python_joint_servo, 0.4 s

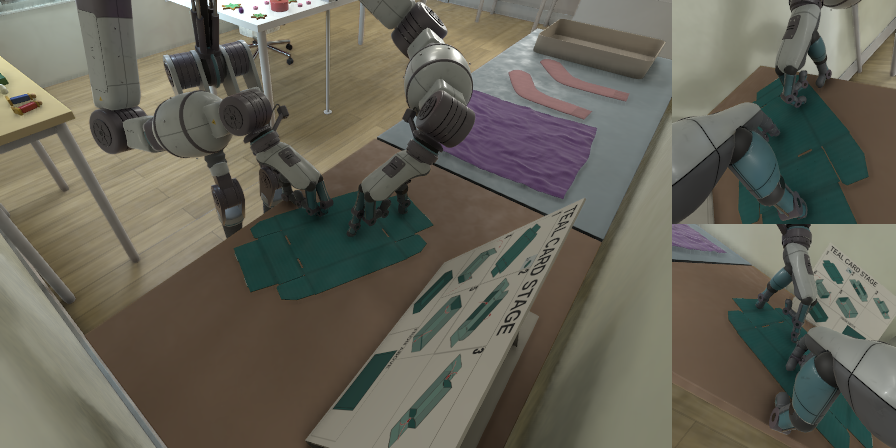R joints 22 17 -25 121 6 -72 16, 577 -63 1, 10 3 -99, 96 27 10, 26, tips 24 26 133, 25 90 135, 8 54 93. L joints 69 30 -58 82 83 -71 -58, 705 49 17, 1 2 -100, 8 100 2, 81, tips 23 9 152, 21 -131 152, 9 -54 93. Torso joints 496. Base. Camera 1136 -378 596, -57 41 -71, 57 82 2
right.servo_j([0.381, 0.296, -0.429, 2.113, 0.097, -1.265, 0.283])
right.gripper.move(0.026)
right.move_thumb(0.024, 0.026, 0.133)
right.move_index(0.025, 0.090, 0.135)
right.move_middle(0.008, 0.054, 0.093)
left.servo_j([1.196, 0.527, -1.009, 1.434, 1.454, -1.234, -1.020])
left.gripper.move(0.081)
left.move_thumb(0.023, 0.009, 0.152)
left.move_index(0.021, -0.131, 0.152)
left.move_middle(0.009, -0.054, 0.093)
torso.move(0.496)
base.move(0.000, 0.000, 0.000)

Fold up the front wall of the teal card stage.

right.servo_j([0.398, 0.295, -0.426, 2.097, 0.107, -1.262, 0.278])
right.gripper.move(0.027)
right.move_index(0.025, 0.091, 0.135)
right.move_middle(0.009, 0.054, 0.093)
left.servo_j([1.197, 0.520, -1.027, 1.418, 1.421, -1.230, -0.999])
left.gripper.move(0.077)
left.move_thumb(0.026, 0.007, 0.152)
left.move_index(0.020, -0.130, 0.151)
left.move_middle(0.009, -0.054, 0.092)
torso.move(0.495)
